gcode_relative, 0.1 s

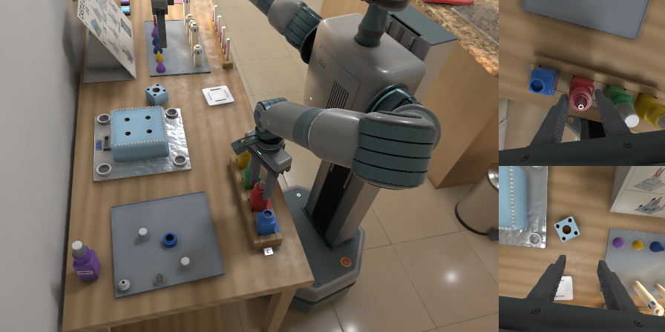R 458 -498 1067, 0 0 -100, -26 -96 0, 56. L 398 125 966, 0 0 -100, 19 -98 0, 47. Base. Camera 768 632 1767, -35 -55 -75, -89 45 9

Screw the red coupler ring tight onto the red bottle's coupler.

T2 G91 G1 X0.0 Y0.0 Z0.0 A0.1 B0.0 C11.5 S46.8
